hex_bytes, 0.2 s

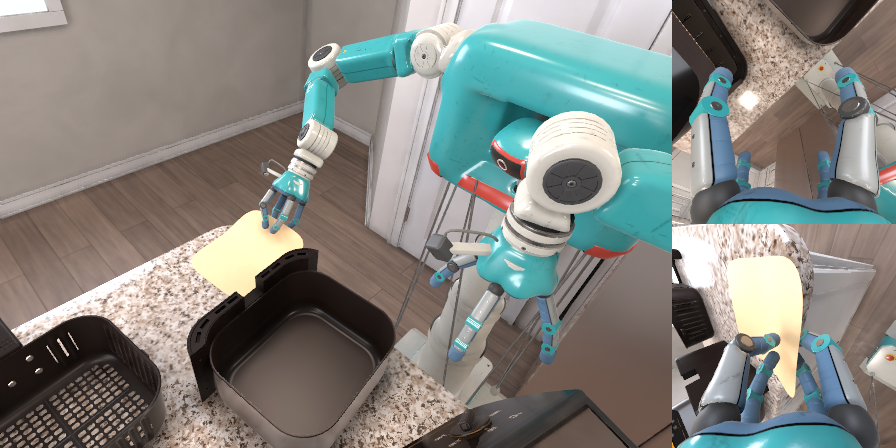R -88 600 677, -40 74 -55, 87 48 1, 17, tips 0 -15 123, 15 0 124, 0 16 124, -16 0 123. L 216 382 298, 0 100 0, -72 0 69, 126, tips 0 73 123, 73 0 123, 0 -73 123, -73 0 123. Camera 1543, 6 65 76, 100 -9 0

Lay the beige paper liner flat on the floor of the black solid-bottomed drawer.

7A17A07C2800800800E3F8007E37F38158007FF80081C8007DD8007FE800800800800800800000800800800800800800800800800800800800
